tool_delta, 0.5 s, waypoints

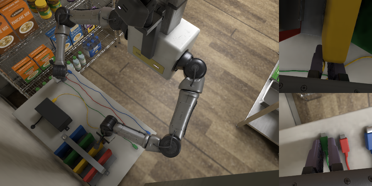R -459 1250 673, -26 93 24, 67 0 74, 13. L -121 1179 240, -21 94 -27, -78 0 62, 13. Base. Camera 1267, 6 91 42, 100 -7 0

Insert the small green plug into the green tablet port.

R488494432506500486487 L500500500500503500513 B500500500
